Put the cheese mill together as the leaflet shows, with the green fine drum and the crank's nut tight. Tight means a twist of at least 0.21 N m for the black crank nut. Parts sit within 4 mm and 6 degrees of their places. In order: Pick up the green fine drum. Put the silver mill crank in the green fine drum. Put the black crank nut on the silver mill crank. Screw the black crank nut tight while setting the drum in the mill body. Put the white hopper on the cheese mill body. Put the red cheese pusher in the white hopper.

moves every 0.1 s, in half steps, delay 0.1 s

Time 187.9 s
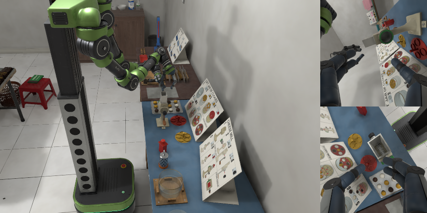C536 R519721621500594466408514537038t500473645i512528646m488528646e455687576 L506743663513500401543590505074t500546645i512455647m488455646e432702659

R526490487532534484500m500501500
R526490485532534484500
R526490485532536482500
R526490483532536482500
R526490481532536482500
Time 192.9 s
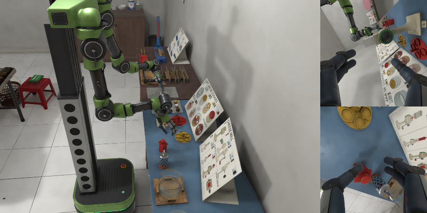C536 R521759544539590482570458442044t500469646i512529647m488530647e427707529 L506743663513500401543590505074t500546645i512455647m488455646e433702659

R483494476519546512500
R482492478518546514500
R482490480518546514500
R482488482518544514500
R482486482520544516500
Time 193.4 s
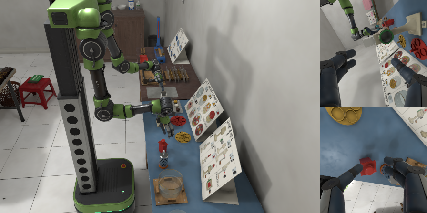C536 R517758539523596484548475416044t500469646i512529647m488530647e427707528 L506743663513500401543590505074t500546645i512455647m488455646e433702659

R480486484520544516500
R482484486520544518500
R481482488520544518500
R481480488520542518500
R481480490520540518500
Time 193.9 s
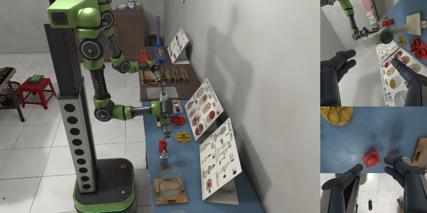C536 R513755537508599492525491404044t500469646i512529647m488530647e427707528 L506743663513500401543590506074t500546645i512455647m488455646e433702659

R485484492515528514500
R491490495509516507500
hold
hold
R498500500
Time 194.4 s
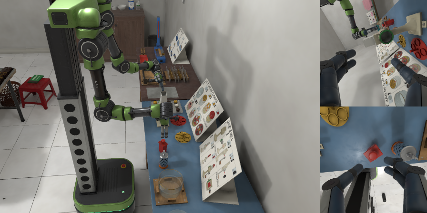C536 R511753536500600500510500400044t500469646i512529647m488530647e427707527 L506743663513500401543590506074t500546645i512455647m488455646e433702659

hold
R498514500
R500540502
R500564502
R500576502
R498572500
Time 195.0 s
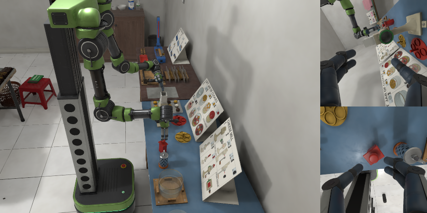C536 R511760537500600500509500400044t500469646i512529647m488530647e427707528 L506743663513500401543590506074t500546645i512455647m488455646e433702659

R498558500
R498540498
R498522498
hold
hold
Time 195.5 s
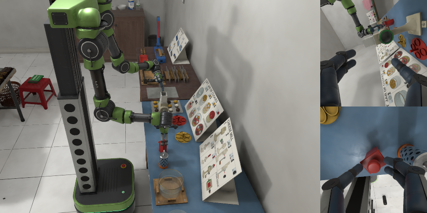C536 R511770537500600500510500400044t500469646i512529647m488530647e427707527 L506743663513500401543590506074t500546645i512455647m488455646e432702659

R498500500t500508500i500491500m500492500
Rt500512500i500488500m500488500
Rt500512500i500488500m500488500
Rt500512500i500488500m500488500
Rt500505499i500496499m500496499
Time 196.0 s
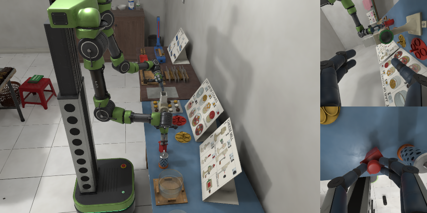C536 R511770537500600500510500400021t500480646i512518647m488518647e427707528 L506743663513500401543590506074t500546645i512455647m488455646e433702659

Rt500516493i500487495m500489496
Rt500527484i500478489m500480490
Rt500531481i500474487m500475488
Rt500529483
Rt500529484i500472487m500474488
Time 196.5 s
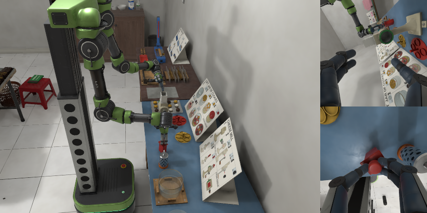C536 R511770537500600500510500400016t500484643i512517646m488517646e427707528 L506743663513500401543590506074t500546645i512455647m488455646e433702659

hold
hold
R498456504
R496416516500500502500
R491394543494500501500
R480398572490502501500
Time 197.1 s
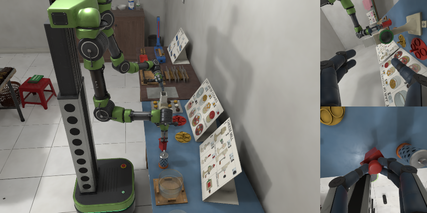C536 R511760539500600499509499400016t500484643i512517646m488517646e426707528 L506743663513500401543590506074t500546645i512455647m488455646e433702659

R471412597486504498500
R465420609486506496500
R465420611489506495500
R465418609491508495500
R466412605493510493500
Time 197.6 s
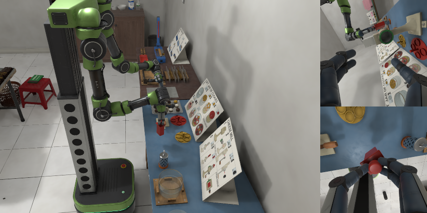C536 R505743560502599489506489401016t500484643i512517646m488517646e424707528 L506743663513500401543590505074t500546645i512455647m488455646e433702659

R466408601495510491500
R463402596499512490500
R461400592503514490500
R459402592505516491500
R461404594507518493500
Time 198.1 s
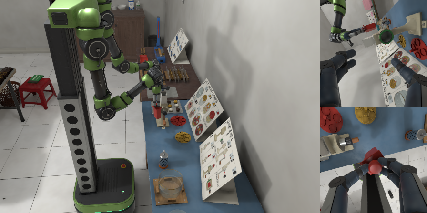C536 R498724580508599487496487401016t500484643i512517646m488517646e428706531 L506743663513500401543590505074t500546645i512455647m488455646e433702659

R466408599508522497500
R476414604510528499500
R493422610512534503500t500528485i500472486
R509428616511536507500
R521432619511538511500
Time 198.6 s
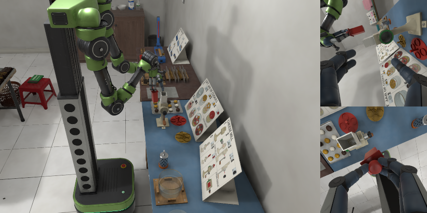C536 R495707602506599491477493403016t500484644i512517646m488517646e439704543 L506743663513500401543590505074t500546645i512455647m488455646e433702659

R525436614509538511500
R519452581507528509500
hold
hold
hold
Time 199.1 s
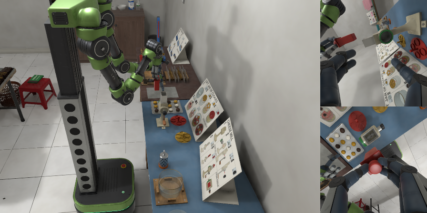C536 R499699617499600495460494408016t500484644i512517646m488517646e448699555 L506743663513500401543590505074t500546645i512455647m488455646e432702659

hold
R498498498
R511502493502500504500
R534506484505498511500t500528486m500473487
R556510472510498517500
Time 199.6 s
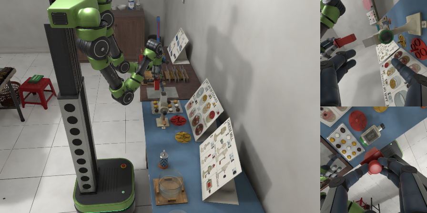C536 R501699616497600496461495408016t500484644i512517646m488517646e450698556 L506743663513500401543590505074t500546645i512455647m488455646e432702659

R568512466512498521500
R571514464513498524500
R568514466511498523500
R554520472510498519500
R532524482
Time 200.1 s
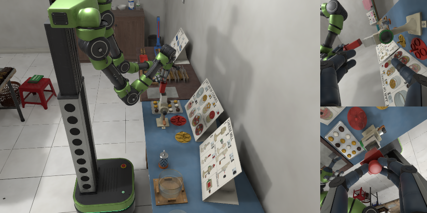C536 R514702610481598503463496407016t500484644i512517646m488517646e459696552 L506743663513500401543590506074t500546645i512455647m488455646e432702659

R517524490
R513516493
R511506491
R507502489
R501500490498500496500
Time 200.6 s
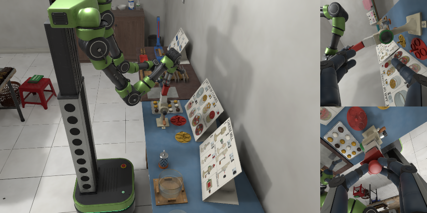C536 R517705609479598504463496407016t500484644i512517646m488517646e460696551 L506743663513500401543590505074t500546645i512455647m488455646e432702659

R490500497495500489500
R481500504490500483500
R475502509488500479500
R473502511487500476500
R473506511487500474500
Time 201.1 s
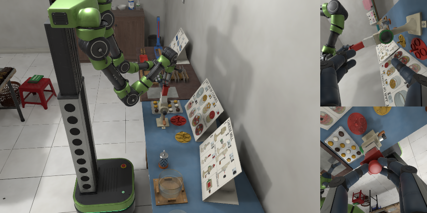C536 R515706610489599499463495407016t500484644i512517646m488517646e456697552 L506743663513500401543590505074t500546645i512455647m488455646e432702659

R477514509488500479500
R483528506t500528486i500471485
R492538501
R494546499
R496548498
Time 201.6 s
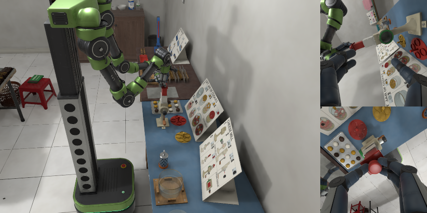C536 R512712611499600493462493408016t500484644i512517646m488517646e450700551 L506743663513500401543590505074t500546645i512455647m488455646e432702659

R496550500
R496548498
R496542498
R496538498
R496532498
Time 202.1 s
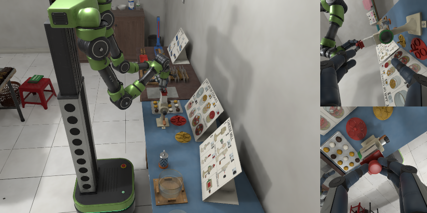C536 R512720611499600493462493408016t500484644i512517646m488517646e447701548 L506743663513500401543590505074t500546645i512455647m488455646e432702659

R498524498
R498514498
hold
hold
hold
Rt500514495i500485494m500486495
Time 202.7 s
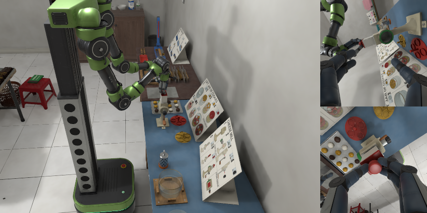C536 R512724612499600494462494408019t500482644i512518647m488518647e445702547 L506743663513500401543590505074t500546645i512455647m488455646e432702659

Rt500501500i500499500m500499500
Rt500499500i500501500m500501500
Rt500497500i500502500m500503500
Rt500497500i500503500m500503500
Rt500491500i500509500m500508500
Rt500487501i500513500m500512500
Ri500510500m500509500
Rt500490501i500505500m500505500
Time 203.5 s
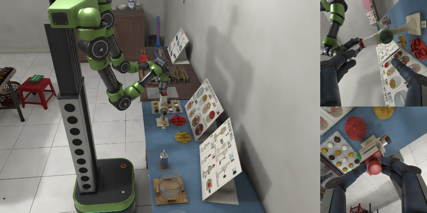C536 R512725612499600493462493408034t500475644i512526647m488525647e445702547 L506743663513500401543590505074t500546645i512455647m488455646e432702659

Rt500493501
R498484500i500499500
R498456500
R496430504t500501500
R487416507t500503500
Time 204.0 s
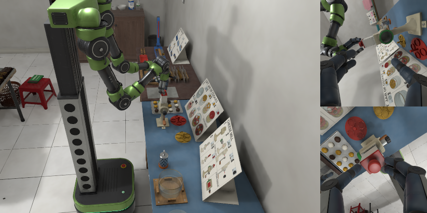C536 R512721612499600493462493408049t500465646i512530647m488530647e447701549 L506743663513500401543590505074t500546645i512455647m488455646e432702659

R468426514t500504500
R445450522
R426474528
R416490531
R427496526
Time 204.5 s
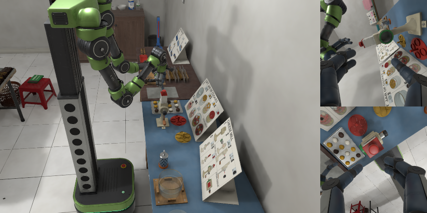C536 R503710616499600493462494408045t500468646i512530647m488530647e446701552 L506743663513500401543590505074t500546645i512455647m488455646e432702659

R452498517
hold
hold
hold
hold
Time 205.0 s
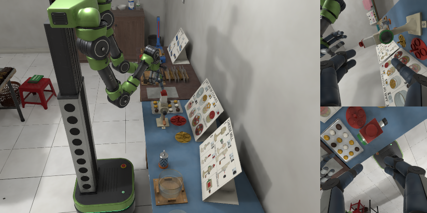C536 R496710619499600493462493408045t500469646i512530647m488530647e443701552 L506743663513500401543590505074t500546645i512455647m488455646e432702659

hold
hold
hold
hold
hold
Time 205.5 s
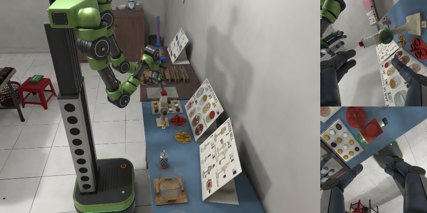C536 R496710619499600493462493408045t500469646i512530647m488530647e443701552 L506743663513500401543590505074t500546645i512455647m488455646e432702659

hold
hold
hold
